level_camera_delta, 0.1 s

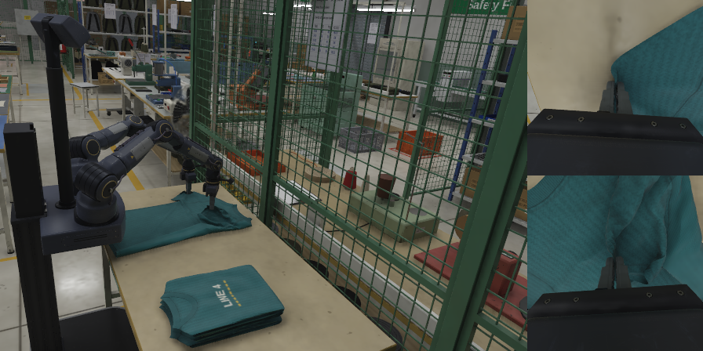R -182 837 1753, 0 100 0, -4 0 -100, 4. L -342 890 2028, 0 100 0, 49 0 -87, 3. Base. Camera 904, 3 35 94, 100 -8 0

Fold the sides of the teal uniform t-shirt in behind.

R496526508500501500499 L499502500500500500499 B500500500
